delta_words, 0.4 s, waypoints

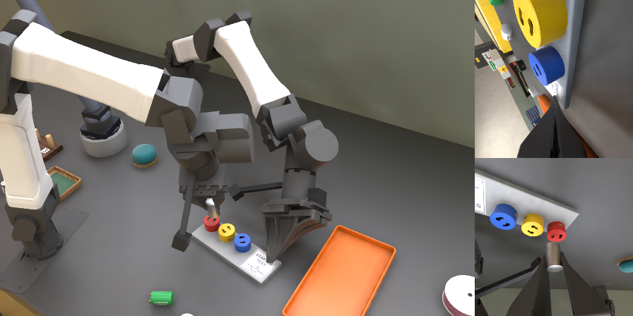R -89 611 584, 9 88 47, -99 5 10, 20. L 10 664 507, -17 50 -85, 59 74 32, 0. Camera 684, -5 65 76, 100 7 0

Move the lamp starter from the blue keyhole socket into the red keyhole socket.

R left 2 down 6 away 3 ccw 13 close 4 L right 0
